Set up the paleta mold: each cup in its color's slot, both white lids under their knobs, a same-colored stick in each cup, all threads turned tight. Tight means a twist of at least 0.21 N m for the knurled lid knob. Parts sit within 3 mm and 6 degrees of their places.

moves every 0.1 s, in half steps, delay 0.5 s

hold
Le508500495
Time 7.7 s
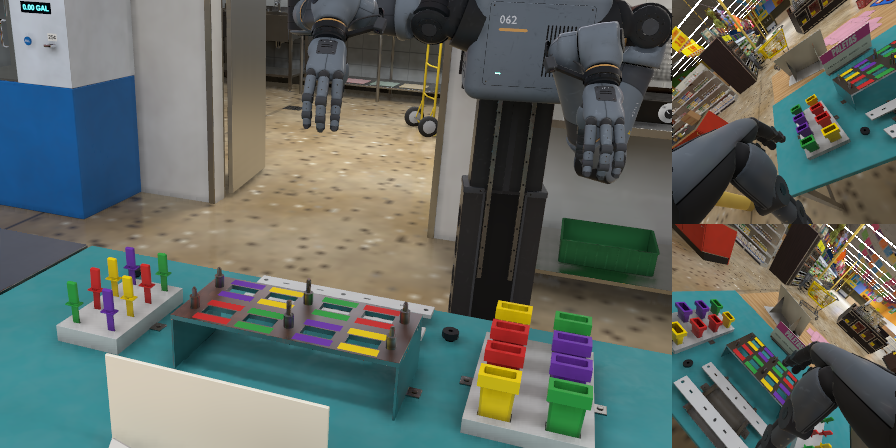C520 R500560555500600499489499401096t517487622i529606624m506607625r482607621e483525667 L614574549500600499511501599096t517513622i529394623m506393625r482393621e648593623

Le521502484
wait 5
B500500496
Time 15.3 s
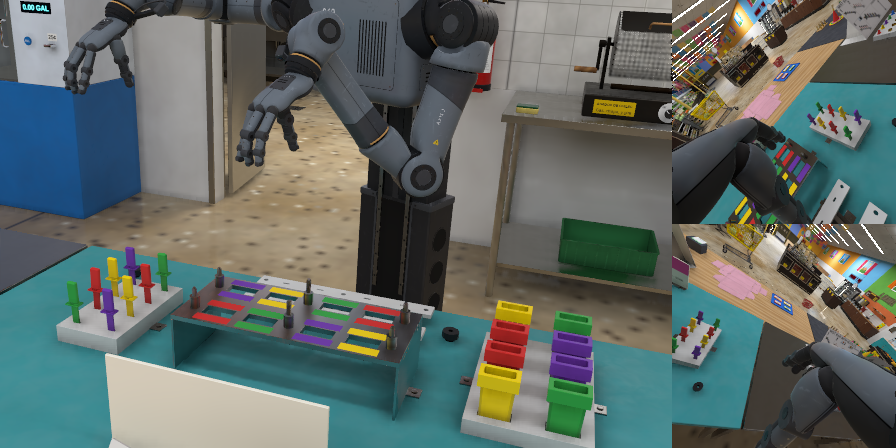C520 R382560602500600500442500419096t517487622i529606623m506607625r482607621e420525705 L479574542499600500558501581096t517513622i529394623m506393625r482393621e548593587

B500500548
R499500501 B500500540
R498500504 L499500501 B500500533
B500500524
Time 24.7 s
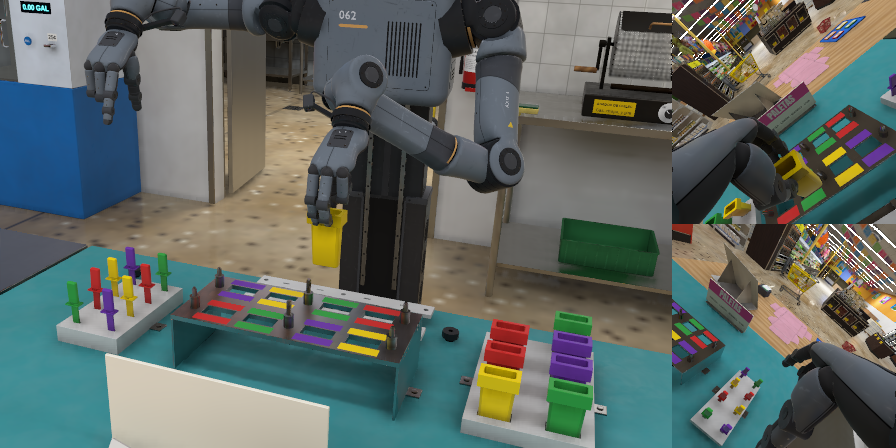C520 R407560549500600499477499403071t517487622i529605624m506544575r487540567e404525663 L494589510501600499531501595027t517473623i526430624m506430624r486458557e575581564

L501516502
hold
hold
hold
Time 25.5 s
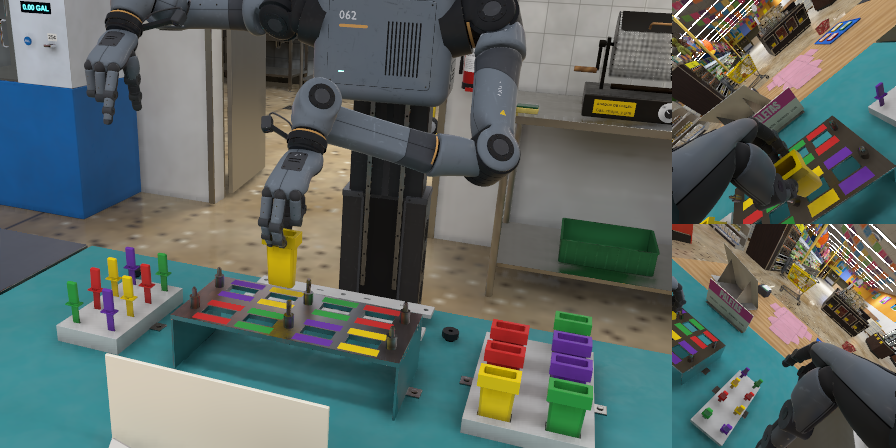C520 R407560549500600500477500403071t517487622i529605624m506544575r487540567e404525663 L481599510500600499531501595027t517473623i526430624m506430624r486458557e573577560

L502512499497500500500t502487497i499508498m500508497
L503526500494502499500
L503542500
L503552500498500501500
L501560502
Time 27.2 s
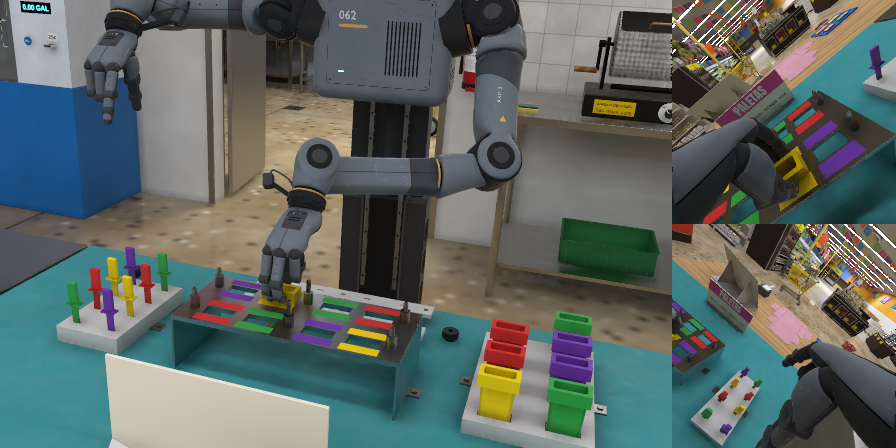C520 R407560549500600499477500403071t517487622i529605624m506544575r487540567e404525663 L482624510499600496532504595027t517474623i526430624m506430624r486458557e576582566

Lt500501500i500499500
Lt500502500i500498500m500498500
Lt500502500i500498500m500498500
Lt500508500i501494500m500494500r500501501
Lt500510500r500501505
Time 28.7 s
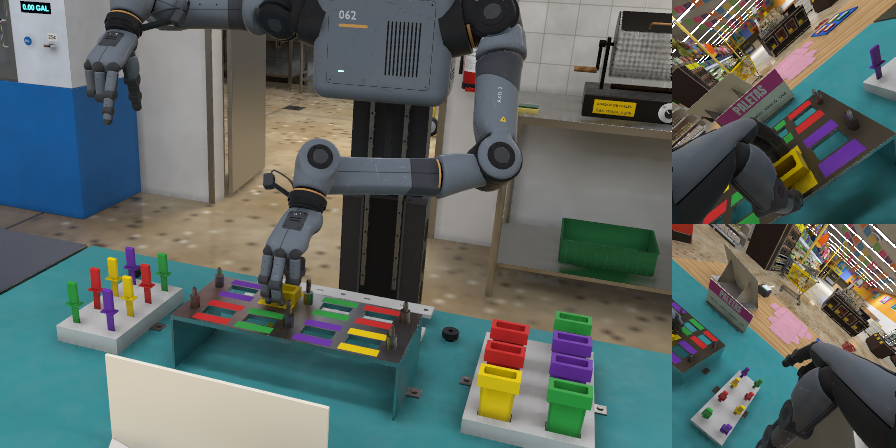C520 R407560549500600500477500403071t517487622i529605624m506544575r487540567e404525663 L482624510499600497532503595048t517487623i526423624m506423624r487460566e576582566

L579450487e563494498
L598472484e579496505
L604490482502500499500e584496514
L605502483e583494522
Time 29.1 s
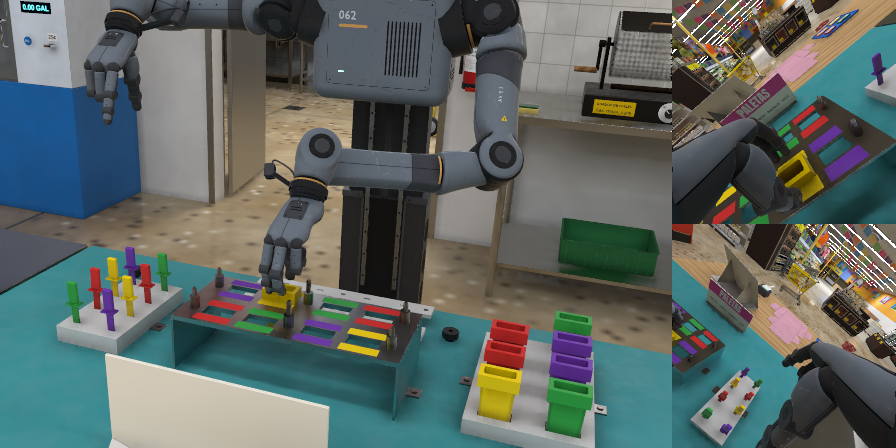C520 R407560549500600500477500403071t517487622i529605624m506544575r487540567e404525663 L483615509499600496532504595046t517485623i526423624m506423624r487460567e578581564

L604504482
L603506483
L603506483502500499500
L605506483
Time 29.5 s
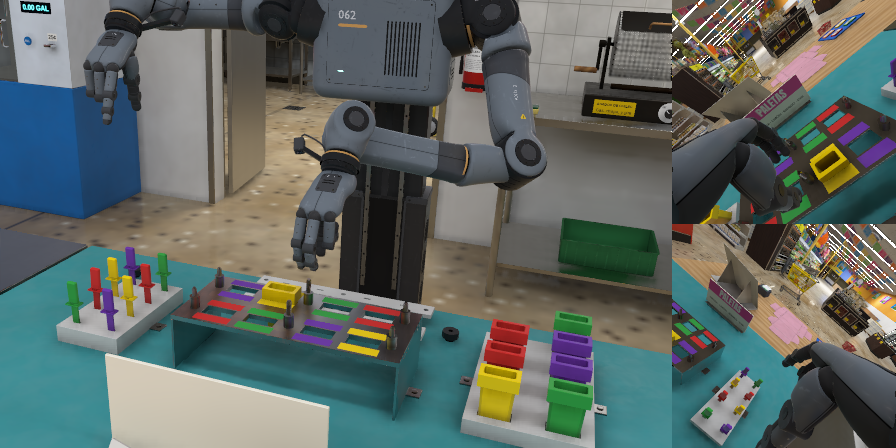C520 R407560549500600500477500403071t517487622i529605624m506544575r487540567e404525663 L501606506499600496532504595045t517484623i526423624m506423624r487460567e594580566

L607504482502498499500
L604506482e569466534
L604506482
L600510483502500499500
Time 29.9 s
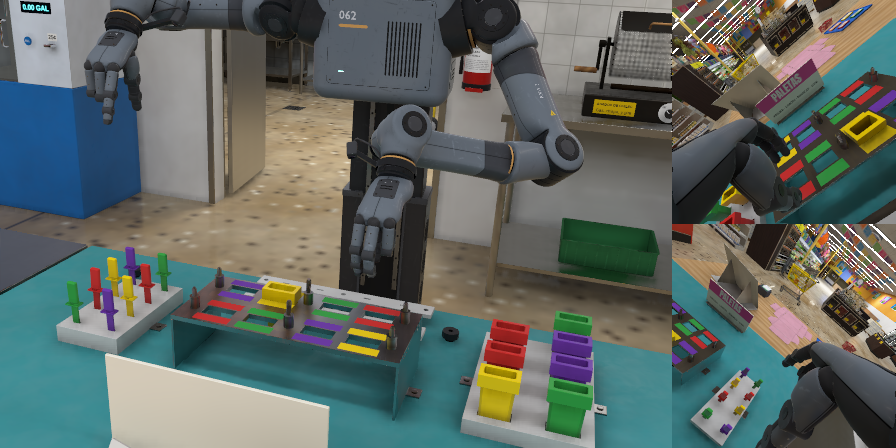C520 R407560549500600499477500403071t517487622i529605624m506544575r487540567e404525663 L523607502499600497532503595045t517484623i526423624m506423624r487460567e611578573

L597514483
L593522484
L585532487
L566542490
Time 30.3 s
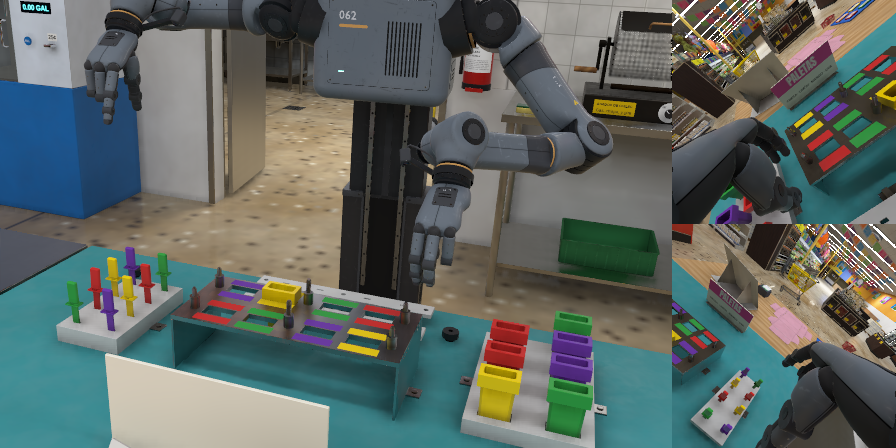C520 R407560549500600499477500403071t517487622i529605624m506544575r487540567e404525663 L548609498500600498531502595045t517484623i526423624m506423624r487460567e626571580

L545544492
L523538497
L507528499501500502500
L500514500
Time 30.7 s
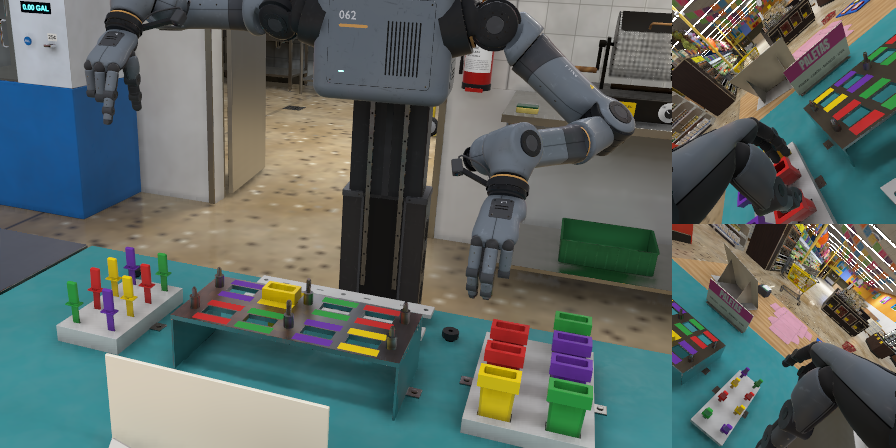C520 R407560549500600499477500403071t517487622i529605624m506544575r487540567e404525663 L566612495500600498531502595045t517484623i526423624m506423624r487460567e635564588

hold
hold
hold
hold
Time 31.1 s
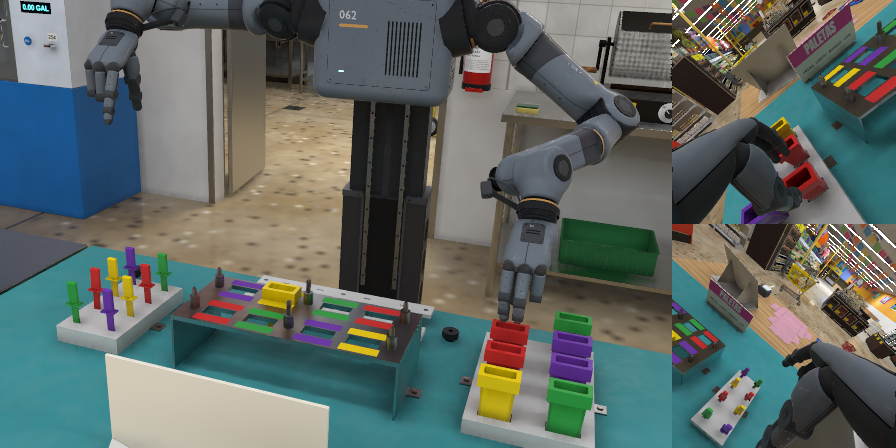C520 R407560549500600499477500403071t517487622i529605624m506544575r487540567e404525663 L574621494500600499531501595045t517484623i526423624m506423624r487460567e636565590

L500510500499498498500
L500520503
L500528503
L500532500t500497500i500502500m500502500
L502528499t500495500i500504500m500504500
L500520500i500504500
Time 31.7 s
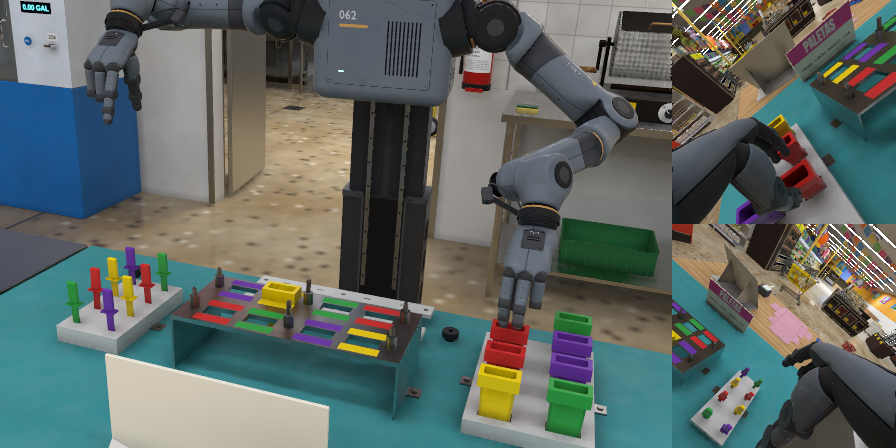C520 R407560549500600500477500403071t517487622i529605624m506544575r487540567e404525663 L574622494500600499531501595045t517484623i526423624m506423624r487460567e635565590

Lt500496500i500504500m500504500
Lt500496500i500504500m500504500
Li500504500m500504500
Lt500496500i500504500m500504500
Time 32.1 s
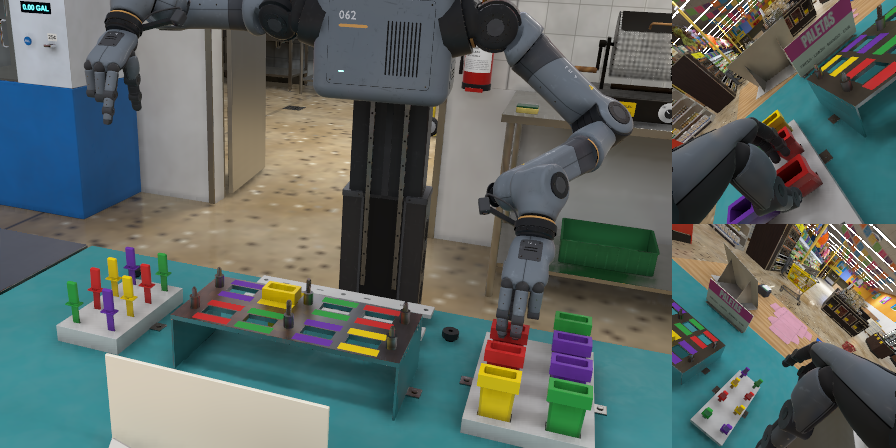C520 R407560549500600499477500403071t517487622i529605624m506544575r487540567e404525663 L574629494500600499530501595041t517482623i526425624m506424624r487460567e633568591

Lt500496500i500504500m500504500
Lt500499500i500499500m500499500
Lt500494499i500502500m500501500r500500499
Lt501488497i500505499m500504499r500500497
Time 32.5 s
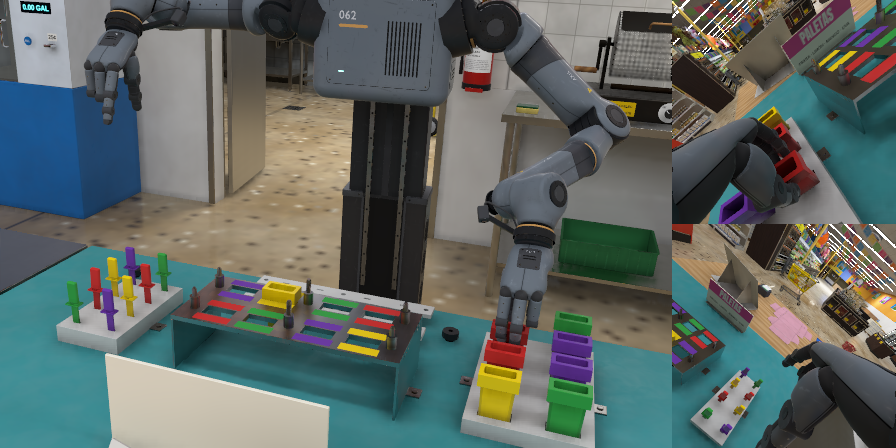C520 R407560549500600500477500403071t517487622i529605624m506544575r487540567e404525663 L574630494500600499530501595032t517478624i526429624m506429624r487460567e633569591

L502498499t501485496i499508498m500507498
L500486500r500500497
L500470500t501485496i499509498m500509497r500500497
L498452501r500500497
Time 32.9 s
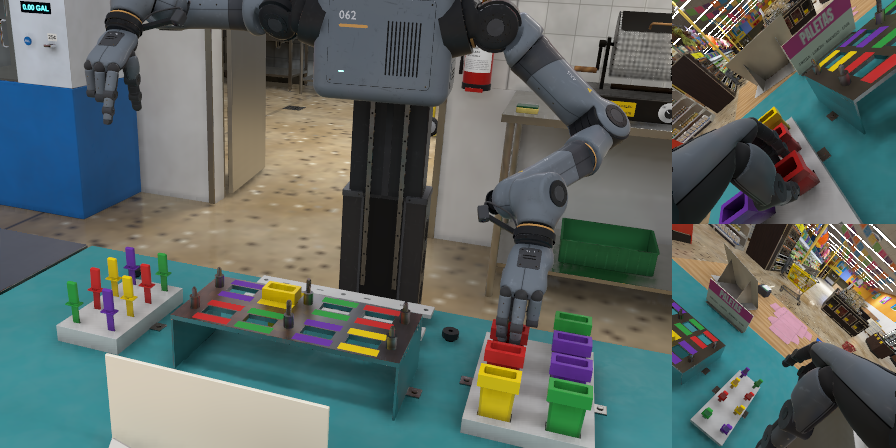C520 R407560549500600500477500403071t517487622i529605624m506544575r487540567e404525663 L574630494500600499530501595030t517477624i526430625m506430624r487460566e633568591

L497436500r500500497
L487418500r500500497
L473410502e513472474
L454412501r500499498
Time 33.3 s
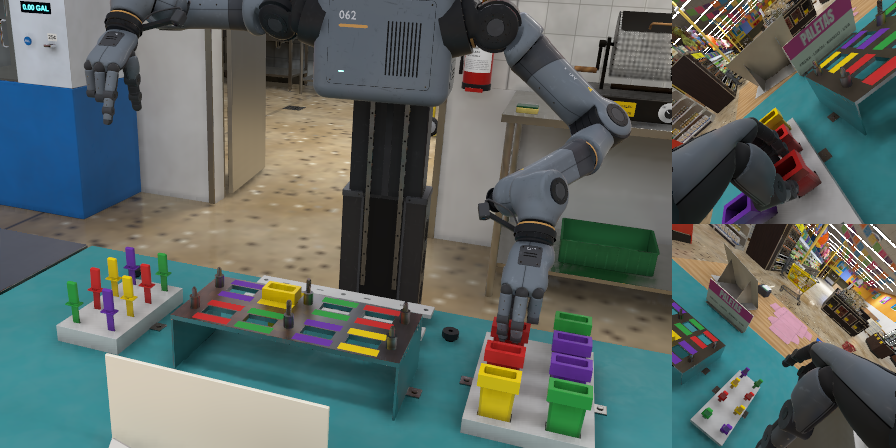C520 R407560549500600500477500403071t517487622i529605624m506544575r487540567e404525663 L574627494500600498530502595027t517475623i525431624m506431624r487460562e634567591

L436420501
L422432502
L412444503t502485497r500499499
L406454502
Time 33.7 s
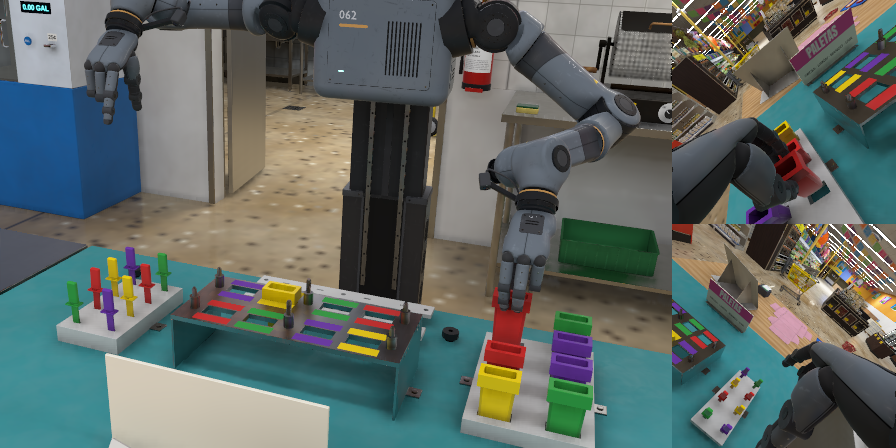C520 R407560549500600499477499403071t517487622i529605624m506544575r487540567e404525663 L570608494500600498530502595027t516475623i525432625m506431624r487460559e637562588

L404462503
L403472505498502501500
L403482505
L407498504
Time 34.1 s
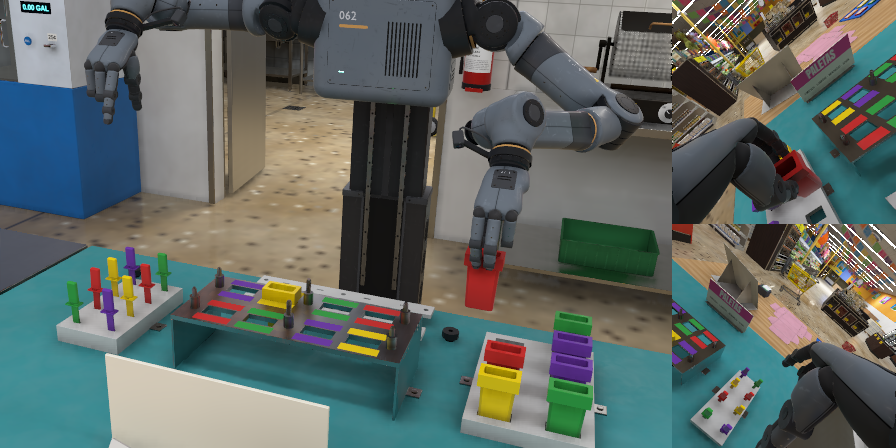C520 R407560549500600499477499403071t517487622i529605624m506544575r487540567e404525663 L553594495500600498530502595027t517475623i525432625m506432624r487458557e631563578

L419514502
L443534503498500501500
L466546502
L486542501
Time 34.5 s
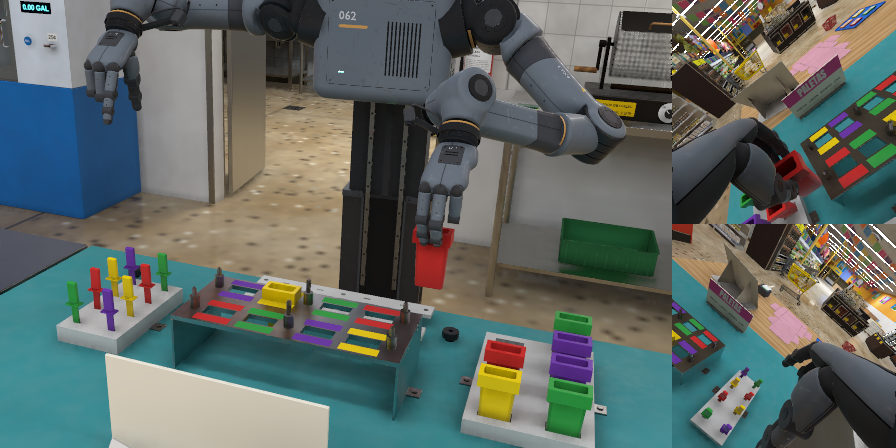C520 R407560549500600500477500403071t517487622i529605624m506544575r487540567e404525663 L535589495500600498531502595027t517475624i525432625m506432624r487458557e618567565

L498528501
L503514500
hold
hold
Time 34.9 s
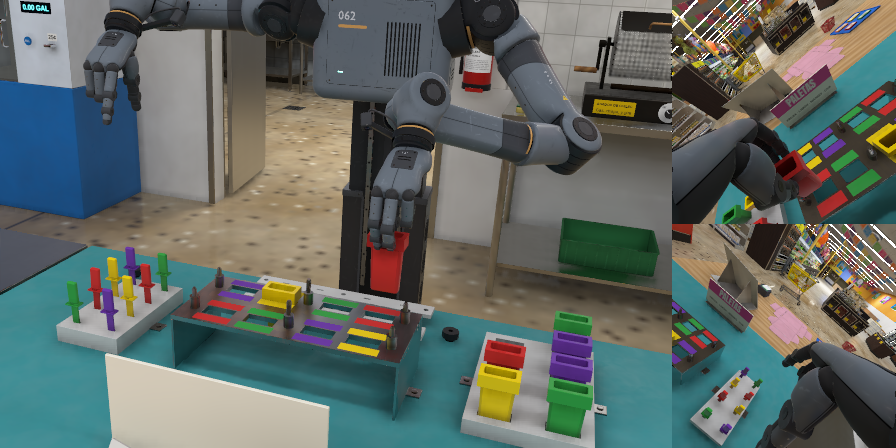C520 R407560549500600500477500403071t517487622i529605624m506544575r487540567e404525663 L521596496500600497531502595027t517475624i525432625m506432624r487458557e608571562

hold
hold
hold
hold
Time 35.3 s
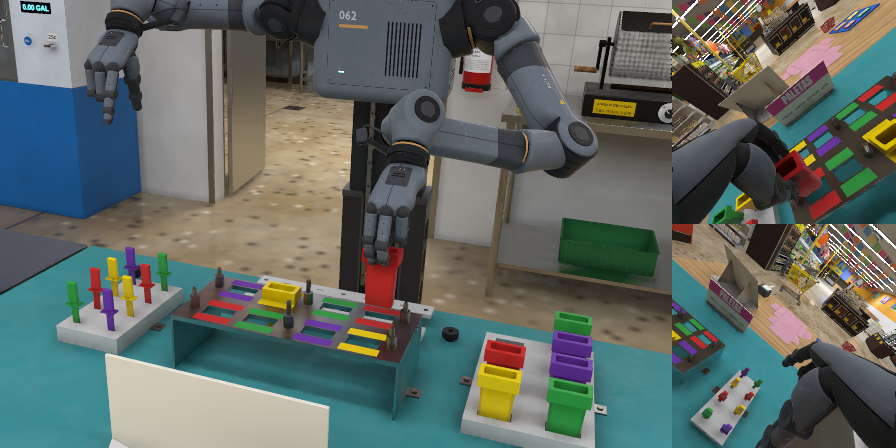C520 R407560549500600500477500403071t517487622i529605624m506544575r487540567e404525663 L521599496499600497531503595027t517475624i525432625m506432624r487458557e608572563

L501512502e504496499
L501528502502502499500e505498503
L501542502
L501552502
L501558502
L501560502
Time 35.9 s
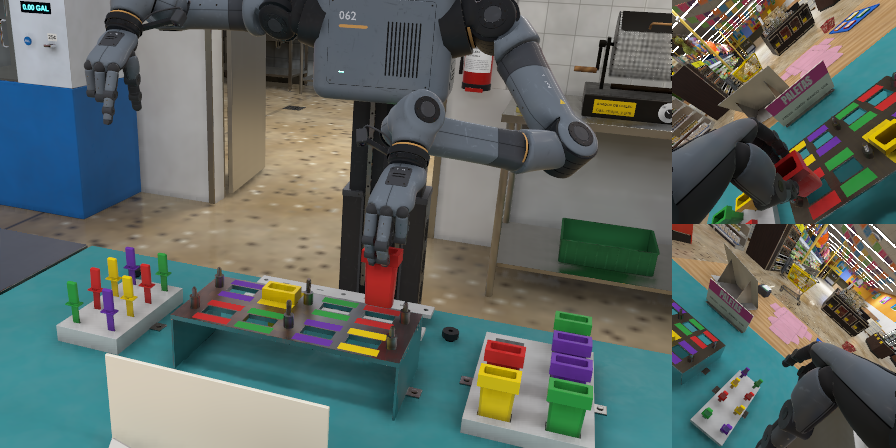C520 R407560549500600499477500403071t517487622i529605624m506544575r487540567e404525663 L521600496499600497531503595027t517475624i525432625m506432624r487458557e608572563

L500558500
L500554500
L501540502
L501526502
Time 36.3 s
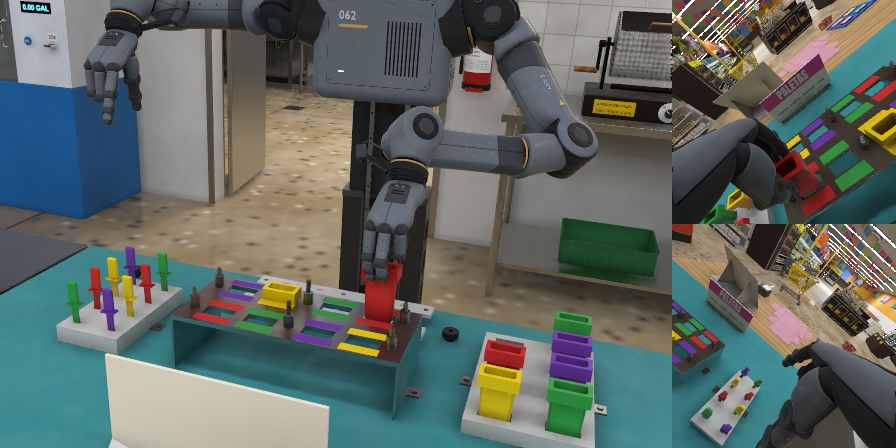C520 R407560549500600500477500403071t517487622i529605624m506544575r487540567e404525663 L521609496500600498532502595027t517475624i525432625m506432624r487458557e608574565

L500514500
hold
hold
hold
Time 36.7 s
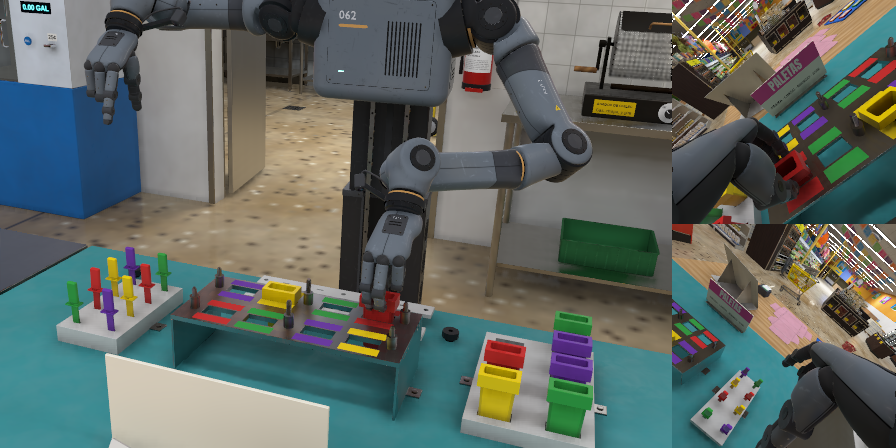C520 R407560549500600500477500403071t517487622i529605624m506544575r487540567e404525663 L521622496500600498532502595027t517475624i525432625m506432624r487458557e607577568

Lt501492498i500504499m500504499
Lt500499500i500500501m500501500
Lt500501500i500499500m500499500
Lt500502500i500499500m500498500
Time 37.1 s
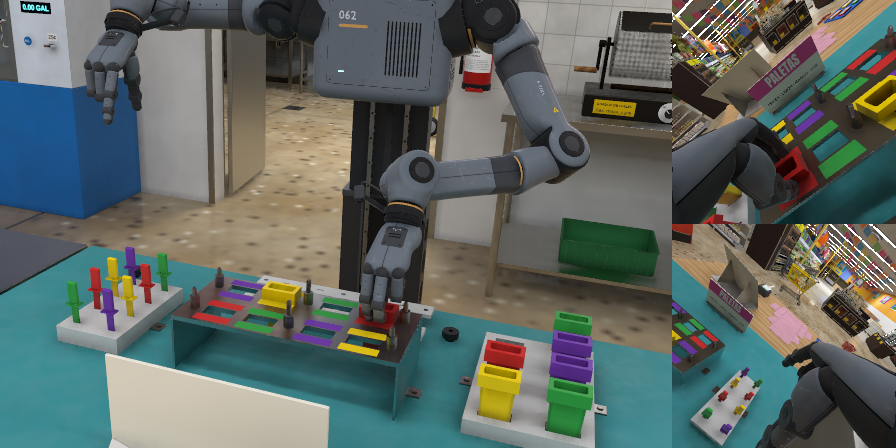C520 R407560549500600499477499403071t517487622i529605624m506544575r487540567e404525663 L521624496500600498532502595027t517475624i525432625m506432624r487458557e607577569

Lt500502500i500498500m500498500
Lt500503500i500497500m500497500
Lt500508500i501493500m500493500r500501504
Lt500509500m500494500r500502506
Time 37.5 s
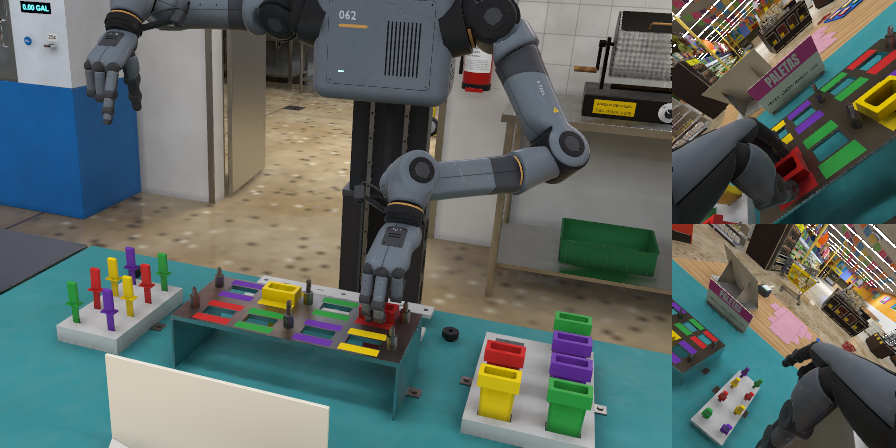C520 R407560549500600499477500403071t517487622i529605624m506544575r487540567e404525663 L521624496500600498532502595030t517477624i526431625m506431625r487458557e607577569

Lt500508500r500502506
Lr500500505
Lr500500504
Lt500499500
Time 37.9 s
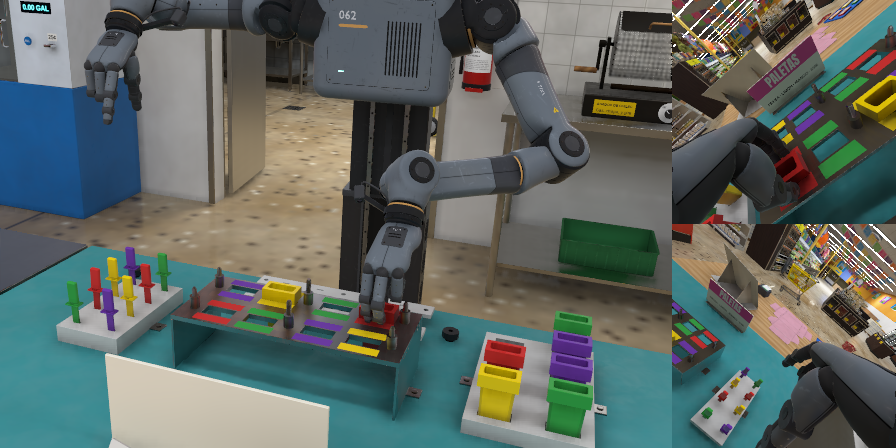C520 R407560549500600499477500403071t517487622i529605624m506544575r487540567e404525663 L521624496500600498532502595037t517480624i526427625m506426625r487458558e607577569

Lt500497500
L500498500
L500490500t500497500
L502476499
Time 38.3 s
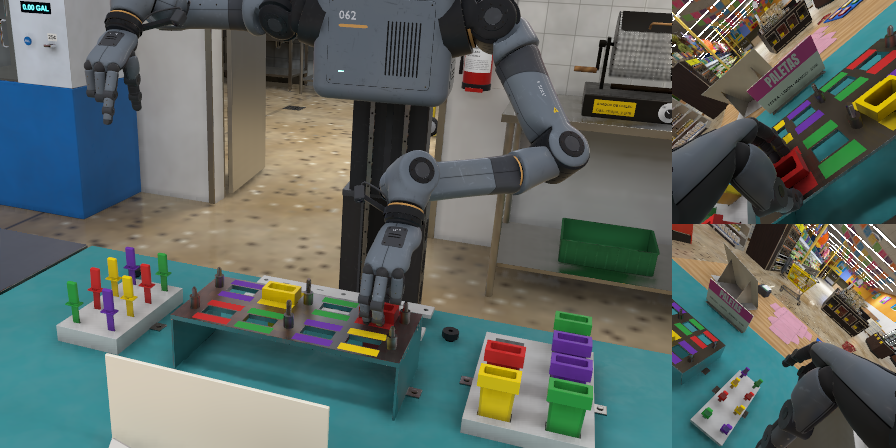C520 R407560549500600500477500403071t517487622i529605624m506544575r487540567e404525663 L521624496500600498532502595048t517487624i526423625m506423625r487460565e607577569

L506454498
L513430494e517478483
L533424486e530470483
L558438476e543466493
L581464467
